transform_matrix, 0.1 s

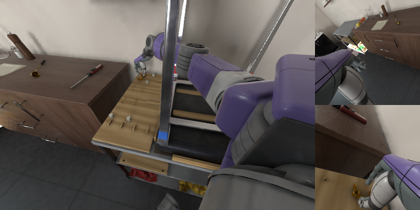R 688 -493 55, 0 1 -100, 99 10 0, 19, tips 15 23 124, 15 70 126, 6 44 74, -10 40 66. L 435 408 465, 0 0 -100, -100 0 0, 96, tips 15 12 123, 21 -106 124, 4 -106 125, -13 -107 122. Base. Head -50 45. Camera 179 -62 410, 45 -54 -71, -77 -64 0
right matrix: -0.102 0.995 -0.003 0.688 0.995 0.102 0.006 -0.493 0.006 -0.003 -1.000 0.055; gripper: 0.019; thumb: 0.015 0.023 0.124; index: 0.015 0.070 0.126; middle: 0.006 0.044 0.074; ring: -0.010 0.040 0.066
left matrix: -0.001 -1.000 -0.005 0.435 -1.000 0.001 0.000 0.408 0.000 0.005 -1.000 0.465; gripper: 0.096; thumb: 0.015 0.012 0.123; index: 0.021 -0.106 0.124; middle: 0.004 -0.106 0.125; ring: -0.013 -0.107 0.122
base: 0.000 0.000 0.000
head: -0.872 0.787

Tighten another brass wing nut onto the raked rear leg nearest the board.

right matrix: -0.099 0.995 0.000 0.689 0.995 0.099 -0.001 -0.494 -0.001 0.000 -1.000 0.055; thumb: 0.015 0.024 0.124; index: 0.015 0.070 0.125
left matrix: 0.000 -1.000 -0.005 0.435 -1.000 0.000 0.000 0.408 0.000 0.005 -1.000 0.466
